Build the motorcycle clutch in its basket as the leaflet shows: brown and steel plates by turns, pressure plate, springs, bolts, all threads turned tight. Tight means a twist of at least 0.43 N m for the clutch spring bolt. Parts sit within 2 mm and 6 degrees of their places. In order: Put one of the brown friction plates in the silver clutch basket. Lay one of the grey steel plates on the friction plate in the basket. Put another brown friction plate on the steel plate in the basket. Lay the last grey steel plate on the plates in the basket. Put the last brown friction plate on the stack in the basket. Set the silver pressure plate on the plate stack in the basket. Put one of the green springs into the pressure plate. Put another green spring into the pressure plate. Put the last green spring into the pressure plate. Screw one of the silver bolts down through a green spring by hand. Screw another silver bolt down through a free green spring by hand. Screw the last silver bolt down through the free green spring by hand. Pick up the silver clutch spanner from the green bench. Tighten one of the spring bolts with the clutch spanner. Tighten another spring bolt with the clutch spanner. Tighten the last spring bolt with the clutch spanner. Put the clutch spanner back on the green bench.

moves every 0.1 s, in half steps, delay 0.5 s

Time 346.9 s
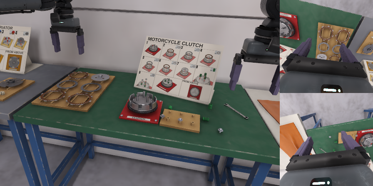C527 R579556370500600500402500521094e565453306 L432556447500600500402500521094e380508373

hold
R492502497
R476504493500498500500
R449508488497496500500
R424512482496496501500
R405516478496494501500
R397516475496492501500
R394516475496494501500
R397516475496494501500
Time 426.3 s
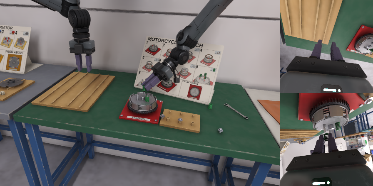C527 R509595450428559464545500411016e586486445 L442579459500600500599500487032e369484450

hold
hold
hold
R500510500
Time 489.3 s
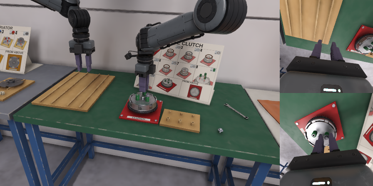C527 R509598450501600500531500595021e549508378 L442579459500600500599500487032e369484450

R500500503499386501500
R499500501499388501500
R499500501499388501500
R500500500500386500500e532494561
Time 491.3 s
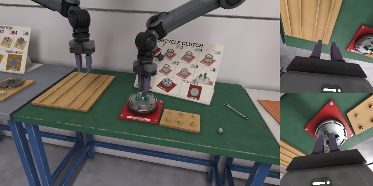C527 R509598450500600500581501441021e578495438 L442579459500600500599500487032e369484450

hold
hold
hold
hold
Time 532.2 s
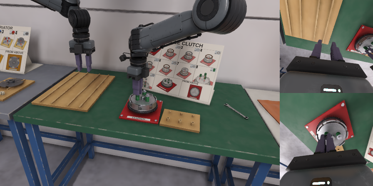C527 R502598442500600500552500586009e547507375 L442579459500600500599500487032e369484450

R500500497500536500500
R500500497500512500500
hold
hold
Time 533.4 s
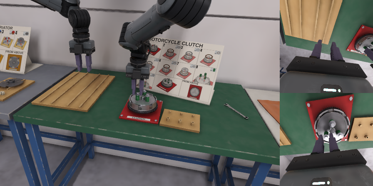C527 R502598441500600500599500489021e524502370 L442579459500600500599500487032e369484450

R499500501499386501500
R501500501499386501500
R500500500499386501500
R500500500500386503500e558502530
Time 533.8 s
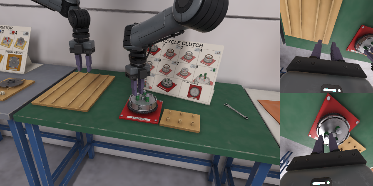C527 R502598441501600500580499560021e534505371 L442579459500600500599500487032e369484450

R500500500500386503500
R500498500500386500500
R497498500500386500500
R499500501499388501500
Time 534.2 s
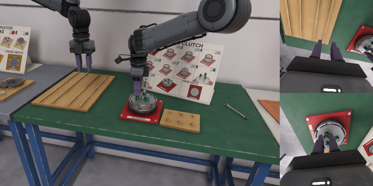C527 R502598441501600500505500600021e551508377 L442579459500600500599500487032e369484450

R499500501499388501500
R500500500499386501500
R501500501500386500500e525498560
R500500500500388500500
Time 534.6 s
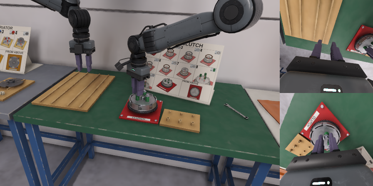C527 R502598441501600501426500567021e563508384 L442579459500600500599500487032e369484450

R499500501499388499500
R499500499497388500500
R499500501499386501500e512486578
R501500501500386500500
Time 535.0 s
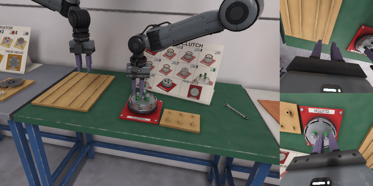C527 R502598441500600500401500485021e569508394 L442579459500600500599500487032e369484450

R500500503500388500500
R499500499497386500500
R499500499499386499500
R499500501500388500500
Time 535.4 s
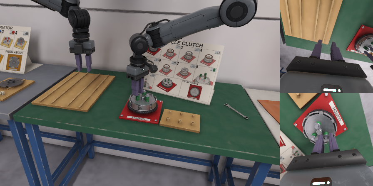C527 R502598441500600500448500415021e574506409 L442579459500600500599500487032e369484450

R500500500500388500500e484468578
R500500500500390500500
R499500501500408500500
R500500500499434499479
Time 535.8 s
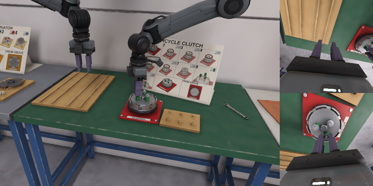C527 R502598441500600500533500406021e575502426 L442579459500600500599500487032e369484450

R501500499499464499500
hold
hold
hold
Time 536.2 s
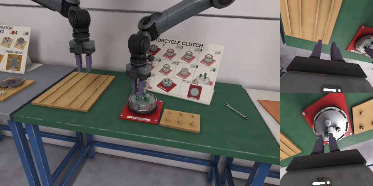C527 R502598442500600501589500453021e572495443 L442579459500600501599500487032e369484450

hold
hold
hold
hold
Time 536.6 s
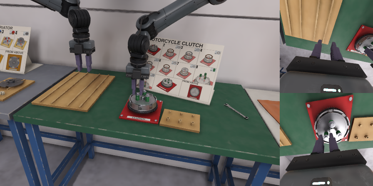C527 R502598441500600500599500484017e570492448 L442579459500600500599500487032e369484450

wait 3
R503500500500536500500
R501500501500576500500
R501500501500598500500
R500500500500608500500
R501500501500612500500e515528432
R501500501500614500500
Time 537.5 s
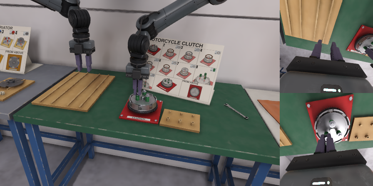C527 R502598441500600500599500484009e570492448 L442579459500600500599500487032e369484450

R501500501500614500500
R501500501500614500500
R501500501500614500500
R501500501500614500500
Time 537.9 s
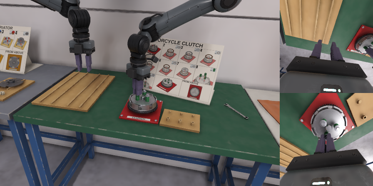C527 R502598441500600500565500424009e574498435 L442579459500600500599500487032e369484450

R501500501500614500500
R501500501500614500500e486508435
R501500501500614500500
R501500501500614500500
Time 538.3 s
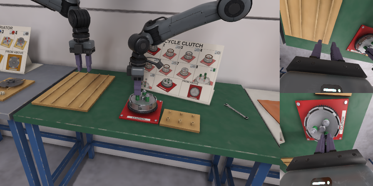C527 R502598441500600500483500401009e575504419 L442579459500600500599500487032e369484450

R503500500500614500500
R503500500500612500500
R503500500500612500500
R503502500500614500500e466502460
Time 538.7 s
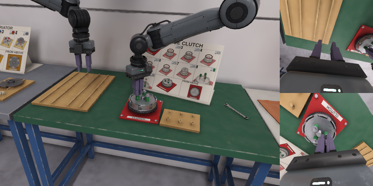C527 R502599441500600500413500451009e572507402 L442579459500600500599500487032e369484450

R503502500500614500500
R503502500500614500500
R503502500500614500500
R503502500499614499500e445498470
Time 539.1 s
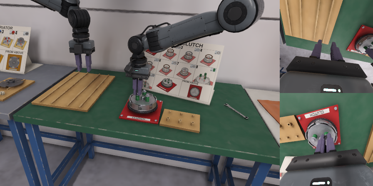C527 R502599441500600500406500535009e567508389 L442579459500600500599500487032e369484450

R503502500499614499500
R503502500500614500500
R503502500500614500500e427488477
R503502500500614500500
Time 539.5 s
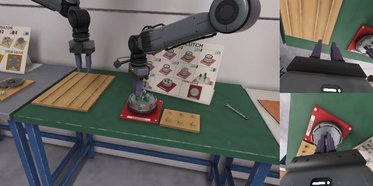C527 R502599441500600500468500595009e558508380 L442579459500600500599500487032e369484450

R503502500500614500500e412482485
R503502500499610499500
R503502500499590499500e451488498
R503502500499566499512e494498503
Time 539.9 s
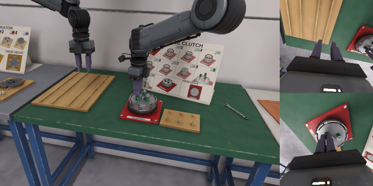C527 R502599442500600500552500585009e544507373 L442579459500600500599500487032e369484450

R503502500501534499500
R503502500501510499500
hold
hold
